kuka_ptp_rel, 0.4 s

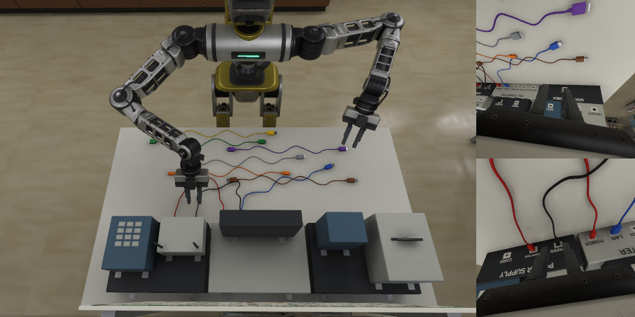R joints 74 45 -85 103 47 -69 64, 553 -189 891, 56 0 -83, -1 100 0, 28. L joints 89 109 -90 133 87 -53 5, 359 368 978, 56 -20 -80, 35 94 0, 28. Torso joints 394. Base. Camera 861 -16 1864, -44 -2 -90, -2 100 -1

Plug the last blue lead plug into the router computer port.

R: PTP_REL {A1 4.42, A2 9.41, A3 3.85, A4 23.20, A5 4.93, A6 -12.75, A7 8.06}
L: PTP_REL {A1 0.05, A2 -0.03, A3 0.10, A4 -0.03, A5 0.10, A6 -0.13, A7 -0.01}
